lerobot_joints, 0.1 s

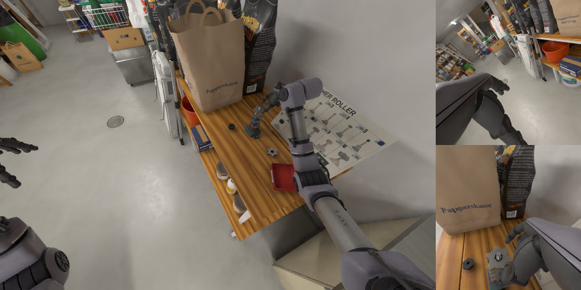R joints 43 27 86 27 -88 43, 657 -432 199, 20 42 -88, 83 -56 -8, 34, tips 15 13 124, 24 81 125, 5 44 74, -11 41 66, -27 38 59. L joints 54 27 96 28 -113 3, 592 425 310, 0 0 -100, -100 0 0, 96, tips 15 12 123, 26 -105 124, 5 -106 125, -16 -106 122, -40 -102 103. Torso joints 801. Base. Camera 226 -25 682, 52 -20 -83, -36 -93 0
{"right_j1.pos": 42.8, "right_j2.pos": 27.3, "right_j3.pos": 86.1, "right_j4.pos": 27.5, "right_j5.pos": -88.3, "right_j6.pos": 42.7, "right_grip.pos": 36, "right_thumb_x.pos": 15.0, "right_thumb_y.pos": 12.9, "right_thumb_z.pos": 124.0, "right_index_x.pos": 23.5, "right_index_y.pos": 80.5, "right_index_z.pos": 125.4, "right_middle_x.pos": 5.0, "right_middle_y.pos": 43.8, "right_middle_z.pos": 73.8, "right_ring_x.pos": -11.4, "right_ring_y.pos": 40.6, "right_ring_z.pos": 65.7, "right_little_x.pos": -27.1, "right_little_y.pos": 37.7, "right_little_z.pos": 59.0, "left_j1.pos": 54.4, "left_j2.pos": 26.9, "left_j3.pos": 96.2, "left_j4.pos": 28.0, "left_j5.pos": -112.9, "left_j6.pos": 3.1, "left_grip.pos": 100, "left_thumb_x.pos": 15.0, "left_thumb_y.pos": 12.0, "left_thumb_z.pos": 123.1, "left_index_x.pos": 25.9, "left_index_y.pos": -105.4, "left_index_z.pos": 124.4, "left_middle_x.pos": 5.0, "left_middle_y.pos": -106.2, "left_middle_z.pos": 125.3, "left_ring_x.pos": -16.1, "left_ring_y.pos": -106.3, "left_ring_z.pos": 121.7, "left_little_x.pos": -39.7, "left_little_y.pos": -102.0, "left_little_z.pos": 103.2, "t1.pos": 801.1, "forward.pos": 0.0, "left.pos": 0.0, "turn_left.pos": 0.0}

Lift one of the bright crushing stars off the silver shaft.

{"right_j1.pos": 42.6, "right_j2.pos": 27.0, "right_j3.pos": 86.1, "right_j4.pos": 27.1, "right_j5.pos": -88.0, "right_j6.pos": 42.7, "right_grip.pos": 36, "right_thumb_x.pos": 15.1, "right_thumb_y.pos": 12.7, "right_thumb_z.pos": 124.0, "right_index_x.pos": 24.1, "right_index_y.pos": 80.6, "right_index_z.pos": 125.4, "right_middle_x.pos": 5.0, "right_middle_y.pos": 43.8, "right_middle_z.pos": 73.8, "right_ring_x.pos": -11.4, "right_ring_y.pos": 40.6, "right_ring_z.pos": 65.8, "right_little_x.pos": -27.3, "right_little_y.pos": 37.7, "right_little_z.pos": 59.1, "left_j1.pos": 54.4, "left_j2.pos": 26.9, "left_j3.pos": 96.2, "left_j4.pos": 28.0, "left_j5.pos": -112.9, "left_j6.pos": 3.0, "left_grip.pos": 100, "left_thumb_x.pos": 15.0, "left_thumb_y.pos": 11.9, "left_thumb_z.pos": 123.1, "left_index_x.pos": 25.9, "left_index_y.pos": -105.4, "left_index_z.pos": 124.4, "left_middle_x.pos": 5.0, "left_middle_y.pos": -106.2, "left_middle_z.pos": 125.3, "left_ring_x.pos": -16.1, "left_ring_y.pos": -106.3, "left_ring_z.pos": 121.7, "left_little_x.pos": -39.7, "left_little_y.pos": -102.0, "left_little_z.pos": 103.2, "t1.pos": 801.0, "forward.pos": 0.1, "left.pos": 0.1, "turn_left.pos": 0.0}
